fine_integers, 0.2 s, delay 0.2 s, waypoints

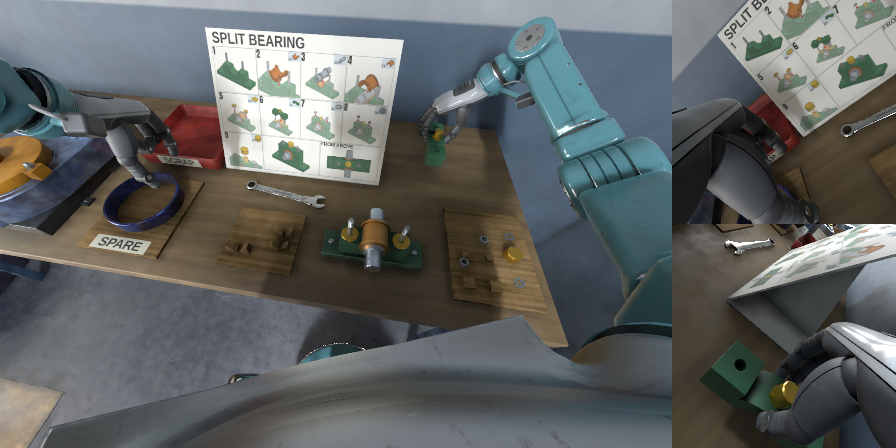R 591 -369 75, -1 -2 -100, 40 92 -2, 34, tips 15 22 124, 21 72 125, 4 72 126. L 497 216 180, 0 0 -100, -98 21 0, 40, tips 16 -9 124, 15 -84 126, 6 -43 74. Base. Camera 157 -14 448, 52 -11 -85, -20 -98 0
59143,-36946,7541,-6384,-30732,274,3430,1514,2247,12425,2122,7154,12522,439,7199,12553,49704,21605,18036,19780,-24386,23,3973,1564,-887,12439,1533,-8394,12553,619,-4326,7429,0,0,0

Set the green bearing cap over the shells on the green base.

54811,-30949,11791,-12622,-28684,254,1893,1718,4359,11829,2037,5752,12123,454,6305,12276,49618,21617,18039,19784,-24389,28,3953,1560,-893,12440,1536,-8415,12554,621,-4327,7442,-24,47,-3
